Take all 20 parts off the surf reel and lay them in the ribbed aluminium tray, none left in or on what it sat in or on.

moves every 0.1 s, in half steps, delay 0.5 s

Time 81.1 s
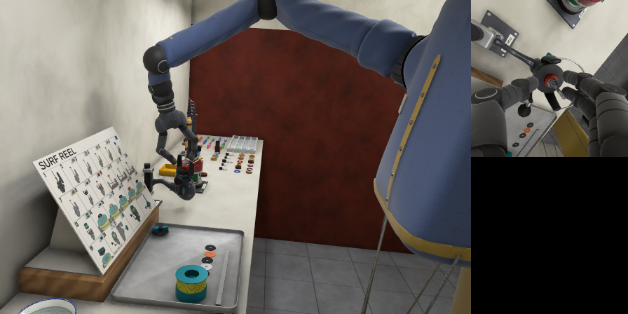C515 R459581571525596514584472545039t500470675i515530677m485533678e534443587

R535484484493538543500t500499500
R534490483495536542500
R526514485496528533500e580568553
R515538489499518522500e544580539
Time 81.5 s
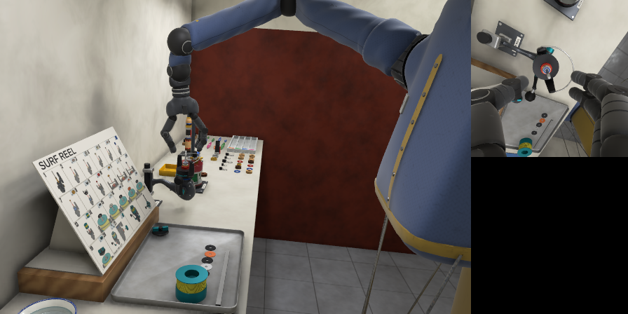C515 R464574569504600502596495527072t500452677i515546678m485547678e558444606

R507560496499508510500e517572525
R503568498e497554511
R501570497e494554510
R502566496e495570512
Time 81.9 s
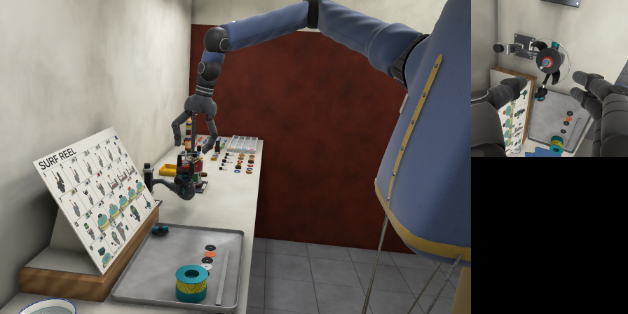C515 R470572566475597501597525501074t500451677i515547678m485547678e580454620

R503554498e500570512
R504536500e502550508
R503518498e506528506
hold
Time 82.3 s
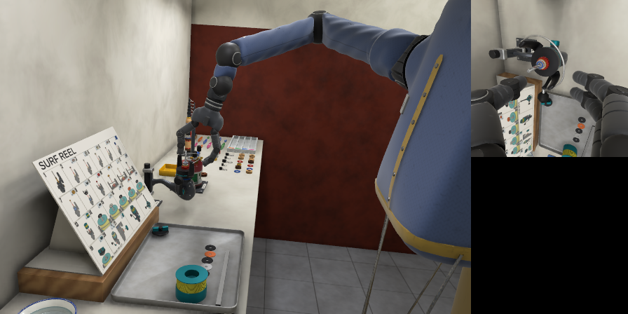C515 R471585566469595502595531495074t500451677i515547678m485547678e580466623

hold
R501498497
hold
hold
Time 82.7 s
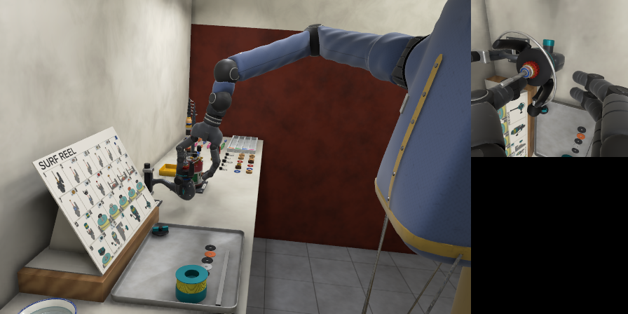C515 R471595566469595501595531495074t500451677i515547678m485547678e580476625

R521496492502502499500
R540496488501502497500
R542496489
R532498495
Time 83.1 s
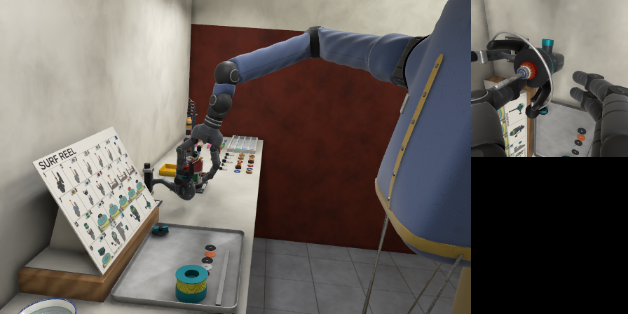C515 R471596566468595501595532495075t500450677i515547678m485547678e580476625

R519498505
R506498515t500502499
R497498523
R494498525
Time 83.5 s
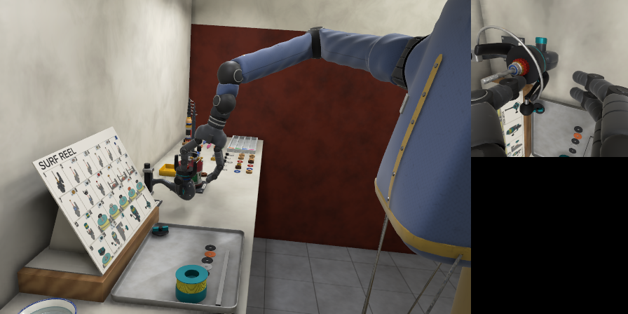C515 R477596564469595502595531494076t500449677i515547678m485547678e583477626

R493498532t500498501
R491500533t500493502
R488502530t500489502e505498501
R485502525t500486502
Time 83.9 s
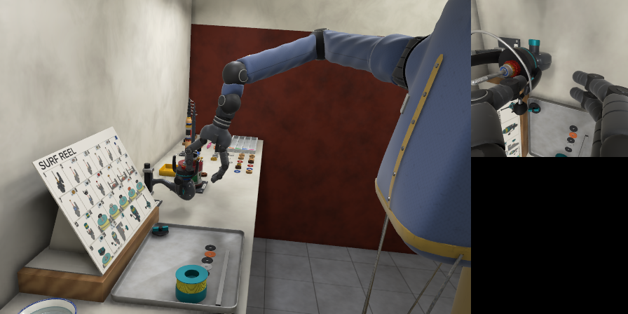C515 R479595566469595501595531495072t500453676i515547678m485547678e587478627

R482502520t500483502
R476502514t500481502
R474502506t500481502
R476498498t500485501
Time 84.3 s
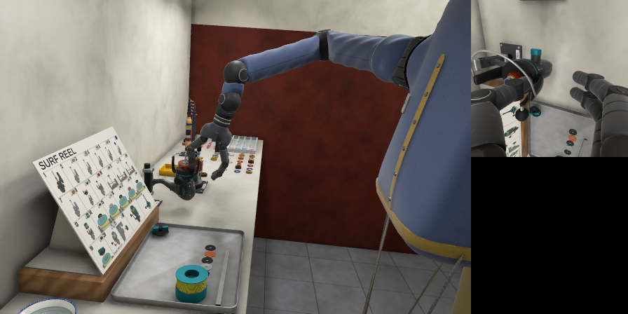C515 R479595573469595502595531495064t500461675i515547678m485547678e590478628

R483496491
R491494484t500502500
R495496480t500508500
R499496478t500509500
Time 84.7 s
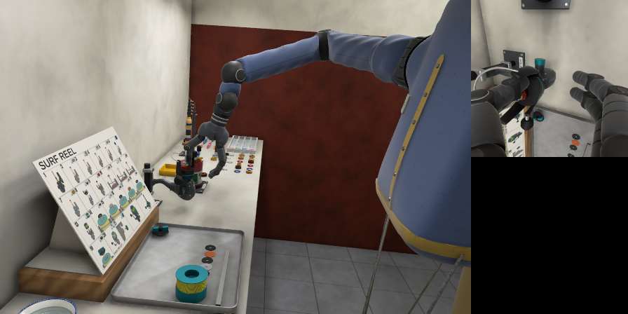C515 R475596577469595502595531494079t500446677i515547678m485547678e589478628

R501498474t500507499
R503498470t500506499
R509496464t500508499
R516496463t500510500e491494496
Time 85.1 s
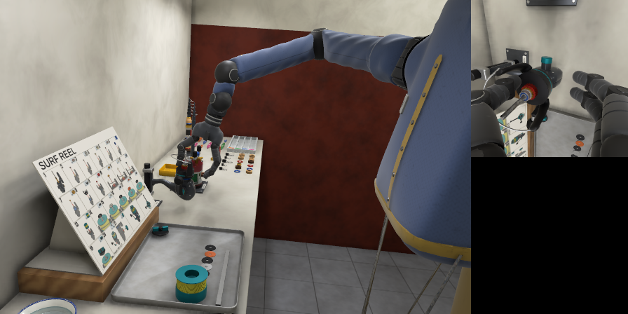C515 R472596574469595502595531494082t500444677i515547678m485547678e585477627

R527496468t500512500
R537496476t500512499
R539498487t500510499
R531498498t500506499
